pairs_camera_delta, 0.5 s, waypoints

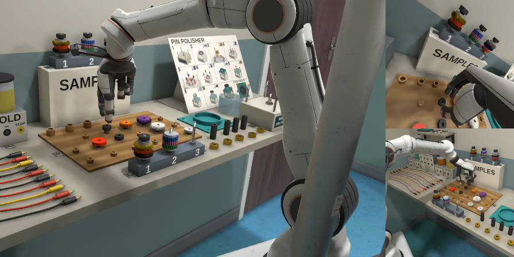R -251 -46 1147, -8 93 35, -28 -36 89, 34, tips 22 39 177, 33 95 178, 9 94 178, -14 57 92, -31 56 84. Base. Camera 463, 10 -93 -36

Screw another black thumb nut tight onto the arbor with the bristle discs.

position x=-6 y=+8 z=+7 rotation rx=+0.8 ry=+0.4 rz=+0.8 grip=+1 thumb thumb_x=+0 thumb_y=+0 thumb_z=+0 middle middle_x=+0 middle_y=+0 middle_z=+0 ring ring_x=+0 ring_y=+0 ring_z=+2 little little_x=+1 little_y=-1 little_z=+0
